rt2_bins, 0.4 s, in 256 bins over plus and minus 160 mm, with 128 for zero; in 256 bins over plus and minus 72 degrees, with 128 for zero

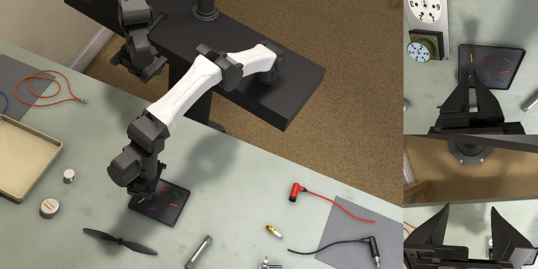R 271 19 109, -5 1 -100, -2 100 1, 75. L 541 231 54, 8 2 -100, -37 93 -1, 9. Camera 1047 643 1225, -50 -27 -82, -57 82 8

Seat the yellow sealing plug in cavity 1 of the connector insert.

0 128 128 128 128 128 128 0 128 128 126 128 128 128 223
